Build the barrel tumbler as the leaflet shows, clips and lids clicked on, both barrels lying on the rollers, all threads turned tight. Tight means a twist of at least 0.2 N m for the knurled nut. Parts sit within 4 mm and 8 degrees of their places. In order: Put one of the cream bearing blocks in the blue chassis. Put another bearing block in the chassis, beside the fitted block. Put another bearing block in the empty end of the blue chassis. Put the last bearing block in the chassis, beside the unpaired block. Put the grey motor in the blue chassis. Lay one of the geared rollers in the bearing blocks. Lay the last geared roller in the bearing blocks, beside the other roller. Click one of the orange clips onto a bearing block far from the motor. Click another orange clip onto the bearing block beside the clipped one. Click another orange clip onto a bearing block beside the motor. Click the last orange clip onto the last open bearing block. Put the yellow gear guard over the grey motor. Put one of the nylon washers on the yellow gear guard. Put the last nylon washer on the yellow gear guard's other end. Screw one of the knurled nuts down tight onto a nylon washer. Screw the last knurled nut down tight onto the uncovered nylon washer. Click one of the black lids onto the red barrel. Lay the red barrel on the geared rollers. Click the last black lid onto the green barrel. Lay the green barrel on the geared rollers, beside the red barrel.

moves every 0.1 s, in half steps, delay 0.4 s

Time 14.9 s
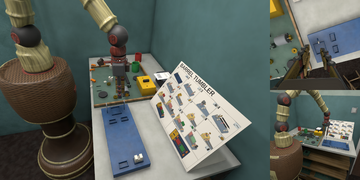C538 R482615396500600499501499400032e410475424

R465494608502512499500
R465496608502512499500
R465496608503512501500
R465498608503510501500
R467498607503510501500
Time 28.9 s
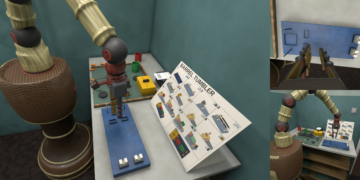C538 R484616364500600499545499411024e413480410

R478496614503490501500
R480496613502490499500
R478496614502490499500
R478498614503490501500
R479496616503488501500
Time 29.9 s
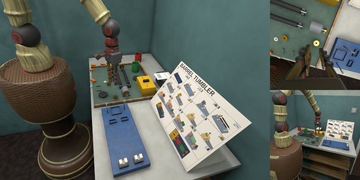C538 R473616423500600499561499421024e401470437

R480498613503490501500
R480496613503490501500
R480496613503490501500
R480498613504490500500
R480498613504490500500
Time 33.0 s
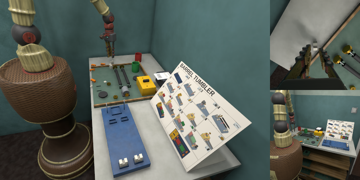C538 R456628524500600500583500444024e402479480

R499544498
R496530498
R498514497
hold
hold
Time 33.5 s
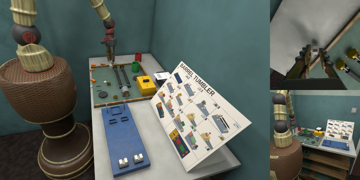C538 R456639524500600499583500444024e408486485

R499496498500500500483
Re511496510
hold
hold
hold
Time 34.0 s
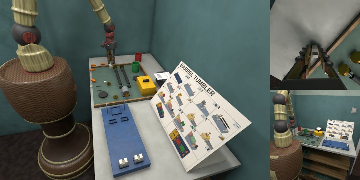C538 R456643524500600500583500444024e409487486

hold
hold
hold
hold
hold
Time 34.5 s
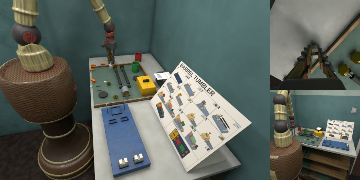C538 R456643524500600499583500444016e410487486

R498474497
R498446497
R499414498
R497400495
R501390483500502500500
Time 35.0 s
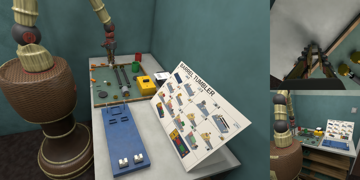C538 R456642524500600499583500444015e409486486

R508396463501504502500
R515418432499508503500
R519444409498512501500
R524472392498514501500
R525488387498514501500
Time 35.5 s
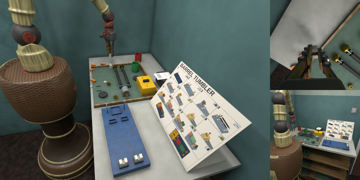C538 R456619522501600500583499444015e397473474

R524498385497514499500
R524498385497514499500
R523498383497514499500
R523498383497514499500
R523498383497514499500
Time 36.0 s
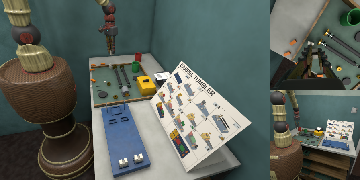C538 R462609497499600501576501435015e394468460

R523498383497516499500
R524498382497516499500
R526498384497514499500
R524500385497514499500
R524500385497514499500
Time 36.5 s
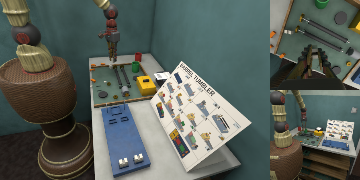C538 R469609468500600501568501426015e395467450

R523498383497514499500
R523498383497516502500
R526498384497516499500
R526498384497514499500
R524498385497514499500
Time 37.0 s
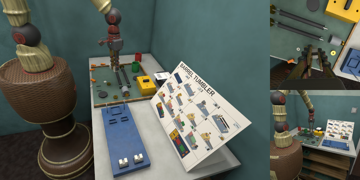C538 R475609438500600501558501418015e399468440

R522498386497514499500
R522500386497514499500
R522500386497516499500
R525502387498516501500
R524510389498514501500
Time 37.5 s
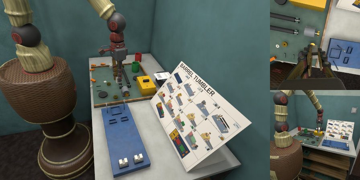C538 R482609408500600501546501411015e406472428

R519530404497512499500
R514548423497510499500
R509562450497506499500
R504570472497504499500
R501564490
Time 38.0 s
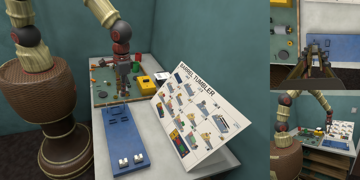C538 R489611379499600501534502406015e415479414

R497548499
R497524502
hold
hold
hold
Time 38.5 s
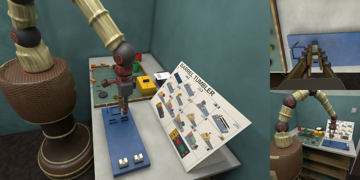C538 R491627369499600500530501405015e423489408

R498498501
hold
hold
R498496504
hold
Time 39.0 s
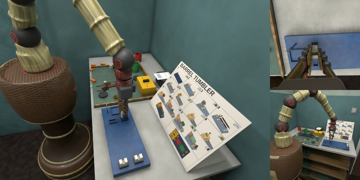C538 R491629369500600500530500405015e423489407

hold
R497496502
hold
R497502502
R497512502
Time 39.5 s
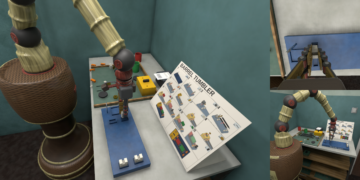C538 R491630370500600500530500405015e423489407

R496518500
R497516499
R498512501
R497512502
R497512502
R497504502
hold
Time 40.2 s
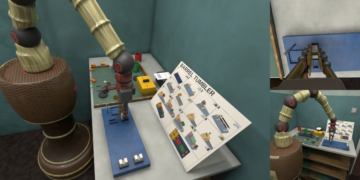C538 R491633369500600500530500405015e425491407

hold
R497500502500500500510
R497500502500500500509
hold
hold
hold
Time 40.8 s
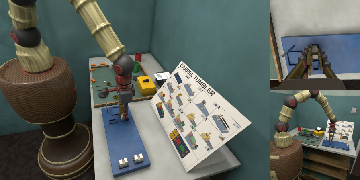C538 R491635370500600500530500405015e425492406

R498494501
hold
hold
hold
hold
hold
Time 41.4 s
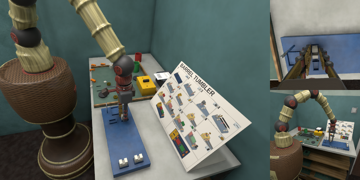C538 R491636370500600500530500405024e425492406

R497494502
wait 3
R498474501
R498448501
R498418501
R494404506500498500500
R491408527500490500500
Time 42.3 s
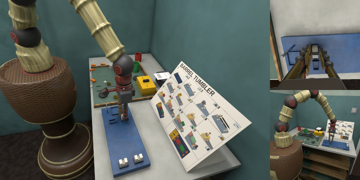C538 R490635370500600500530500405024e425491407

R484428554501480502500
R477460582499470503500
R476484596498464501508
R473498603500462500500
R472496601503462501500
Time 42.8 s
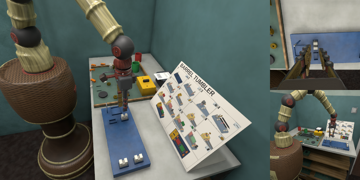C538 R489615373500600500535500406024e415480414

R472496601503462501500
R471496602501462502500
R471496602501462502500
R472496601502462499500
R472498601503462501500
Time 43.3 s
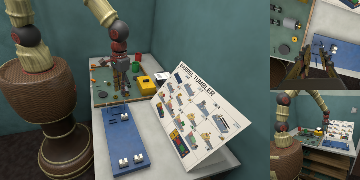C538 R484611398500600499563499422032e408473426

R471496602503462501500
R473496603503460501500
R472496601503460501500
R472496601501462502500
R472496601502462499500
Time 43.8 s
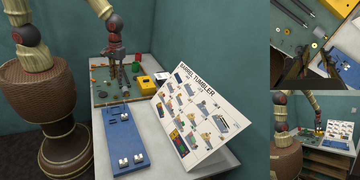C538 R477611424500600499586500448032e401469437

R472498601502462499500
R472498601503462501500
R474498600503462501500
R474496600503462501500
R474496600503462501500
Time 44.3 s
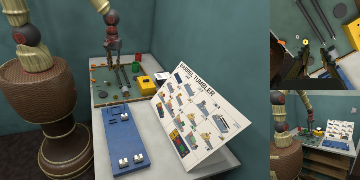C538 R470611451500600499598499481032e395467447

R474496600504462502500
R473498598504462502500
R473498598503462501500
R473502598503462501500
R476510592503464501500
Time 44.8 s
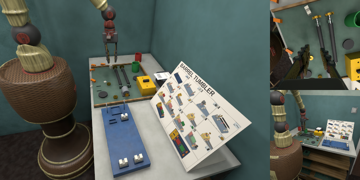C538 R463611477501600498599500516032e393467456

R482534567503474501500
R490556537503486501500
R496560512503494501500
R499546503
R498524497
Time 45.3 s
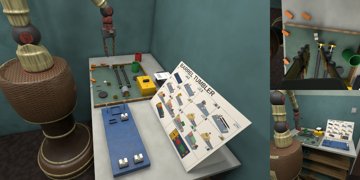C538 R457613502500600499588500547032e394470466

hold
hold
hold
hold
hold
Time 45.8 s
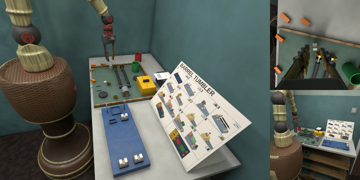C538 R456625506500600499586501551032e400474470

R501498497
R500498496
hold
hold
hold
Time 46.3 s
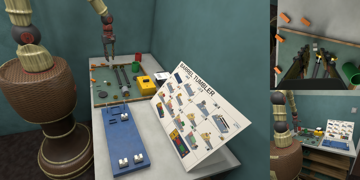C538 R456625506500600500586500551032e400474470

R498516497
R499538498
R498554497
R499554498
R498546497
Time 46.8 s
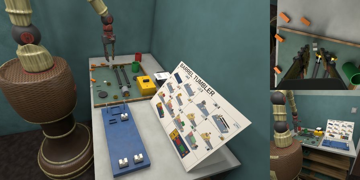C538 R456626505500600500586500551032e401475470

R499530498
R496514498
R496502498
hold
R499496498502500499475
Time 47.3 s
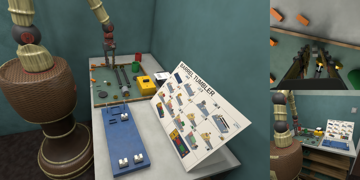C538 R456639505500600499586501551032e407481475

hold
hold
hold
hold
hold
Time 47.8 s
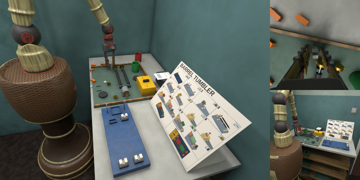C538 R456640505500600500586500551032e408482475

hold
hold
hold
hold
hold
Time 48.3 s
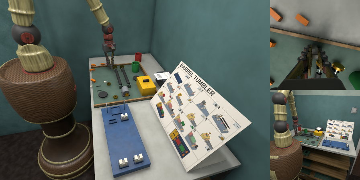C538 R456640505500600500586500551015e408482475

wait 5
R498472497
R498446497
R498414497
R498398492498502501500
R503392475498510501500
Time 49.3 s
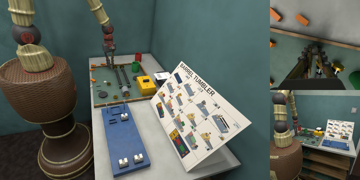C538 R456639505500600500586500551015e407481475

R507402449499518503500
R512428420499528503500
R514458400498536501500
R515482390498540501500
R515494390498540501500
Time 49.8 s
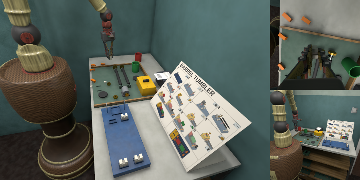C538 R456615500500600500589499545015e393469464

R515498390497540499500
R513498389497540499500
R511498388497540499500
R514498388497540499500
R516498387497540499500
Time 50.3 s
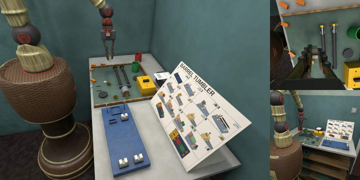C538 R461609474500600501599500513015e390466452

R516498387497540499500
R514498388497540499500
R514498388497540499500
R514500388497540499500
R515500390497540502500
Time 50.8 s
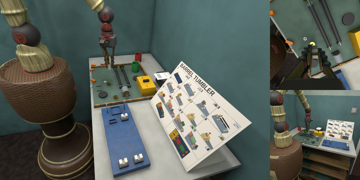C538 R465609446500600501597500477015e390466443

R515498390497540502500
R514498391497540499500
R513498389497540499500
R513498389497540499500
R514498391497540499500
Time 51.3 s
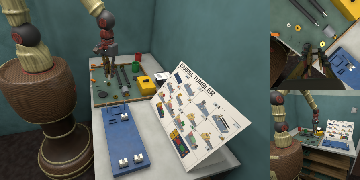C538 R469609417499600501583501444015e395468434

R514500391497540499500
R514502391498540501500
R513508394498540501500
R513526406497536499500
R511548421497530499500
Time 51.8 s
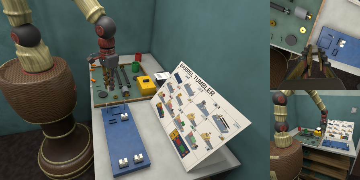C538 R473609389500600501558501419015e401471423

R505566446497520499500
R502572468497512499500
R499562487
R498548497
R498524501
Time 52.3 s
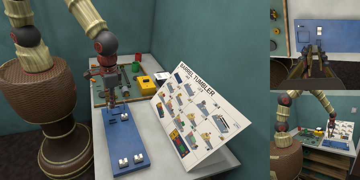C538 R476618367500600501533501406015e410480409

R497508502
hold
hold
hold
hold
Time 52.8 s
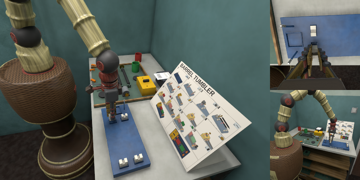C538 R477629365500600500531500405015e415485406

R499496505
hold
hold
hold
hold
R497508502
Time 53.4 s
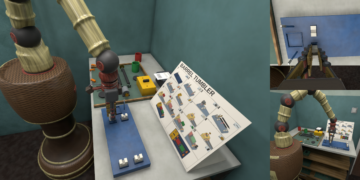C538 R477629365500600500531500405015e415485406

R497518502
R497520502
R498514501
R497512502
R497512502
hold
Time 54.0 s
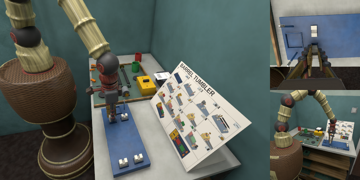C538 R477633365500600500531500405015e416487405

R497500502
hold
hold
R497500502500502500510
R497500502500502500509
R497500502500500500500
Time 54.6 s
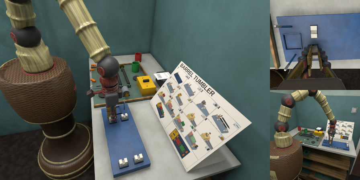C538 R477635365500600500531500405015e417488404

hold
hold
hold
hold
hold
R498476501
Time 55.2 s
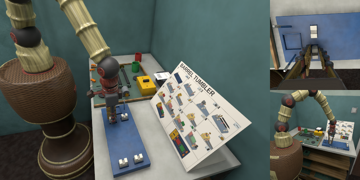C538 R477636365500600500530500405024e418489404

R497452502
R500424507500504500500
R500414516500510500500
R506420536500526500500
R510438559500544500534
R517462578500558500500
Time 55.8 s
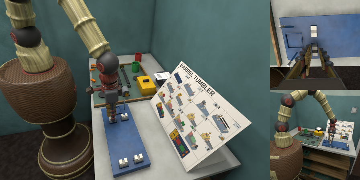C538 R476627366500600500529500404024e414484407

R519480589500566500500
R518492595503570501500
R519492594502570499500
R518492595502570499500
R518494595502570499500
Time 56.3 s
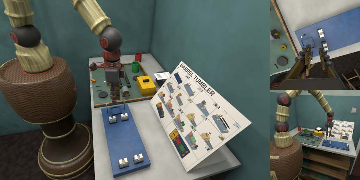C538 R480614381500600499489499401024e409476418

R518492595503570498500
R519492594503570498500
R518494592502568499500
R517502586502564499500
R512520565502548499500
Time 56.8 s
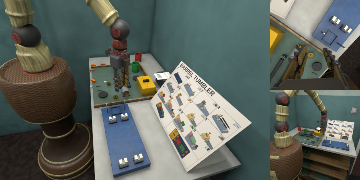C538 R486613406500600499432499427057e410475428

R506536541502530499500
R501540518502514499500
R501534506503506498500
R498520501
hold
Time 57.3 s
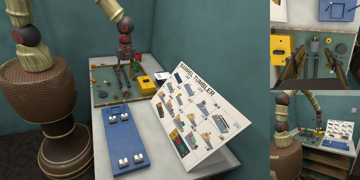C538 R490617425499600499405499467058e413476436

hold
hold
hold
R497512499500502500500
R495528499500506500500
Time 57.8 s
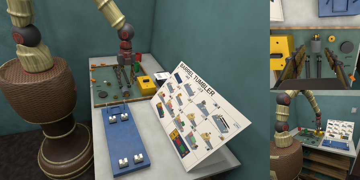C538 R490622425500600500405500470058e416479435

R492542498500506500500
R492546498500504500500
R495548499
R496542500
R498534501499500498500
